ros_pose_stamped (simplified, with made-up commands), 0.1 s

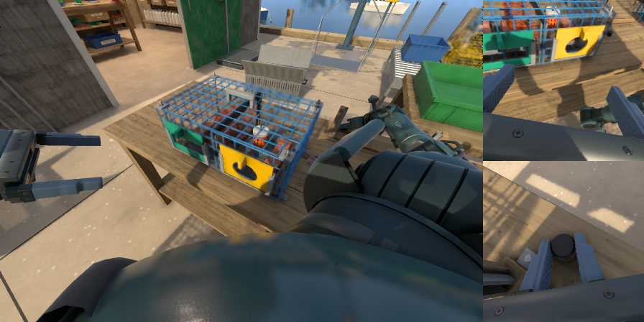R 301 -837 23, 64 -31 -71, -43 -90 0, 27. L 424 40 271, -11 -89 -44, -99 13 -2, 110. Base. Head -38 48. Camera 92 -49 498, 53 -41 -74, -62 -79 0
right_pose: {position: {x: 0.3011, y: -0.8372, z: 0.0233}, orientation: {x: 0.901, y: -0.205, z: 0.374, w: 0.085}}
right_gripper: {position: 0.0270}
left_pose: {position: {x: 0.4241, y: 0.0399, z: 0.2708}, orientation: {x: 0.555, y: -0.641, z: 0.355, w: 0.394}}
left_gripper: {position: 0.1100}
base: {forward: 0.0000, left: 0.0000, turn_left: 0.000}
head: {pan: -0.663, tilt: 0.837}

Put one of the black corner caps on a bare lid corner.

right_pose: {position: {x: 0.3010, y: -0.8377, z: 0.0594}, orientation: {x: 0.901, y: -0.204, z: 0.374, w: 0.086}}
right_gripper: {position: 0.0178}
left_pose: {position: {x: 0.4240, y: 0.0400, z: 0.2709}, orientation: {x: 0.555, y: -0.641, z: 0.355, w: 0.394}}
